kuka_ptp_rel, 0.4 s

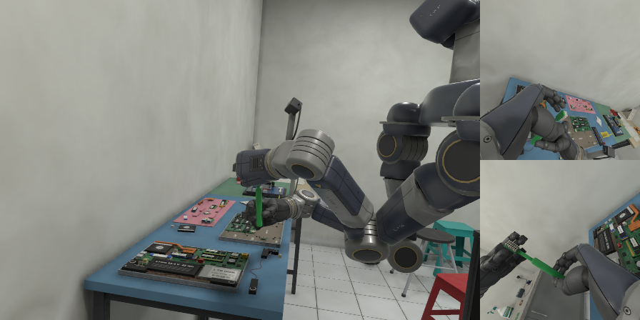R joints 59 -3 -56 109 75 -60 26, 443 -4 189, -2 100 3, 99 2 -10, 9, tips 15 35 125, 24 59 126, 6 59 126, -10 42 56, -22 42 51. L joints -54 50 66 121 22 -108 28, 454 4 305, -1 -96 -29, -100 -1 9, 26, tips 15 -26 124, 23 -67 125, 7 -67 125, -10 -41 63, -21 -39 58. Torso joints 602. Base. Camera 363 763 404, 17 -98 -11, -98 -18 7

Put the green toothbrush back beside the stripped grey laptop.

R: PTP_REL {A1 0.83, A2 0.25, A3 1.25, A4 -0.08, A5 1.05, A6 -1.87, A7 -0.44}
R: GRIP(0.0)
L: PTP_REL {A1 2.37, A2 0.78, A3 -0.32, A4 -0.10, A5 0.58, A6 -2.12, A7 -0.22}
L: SET_ring({ring_x 0.0, ring_y 0.0, ring_z 2.5})
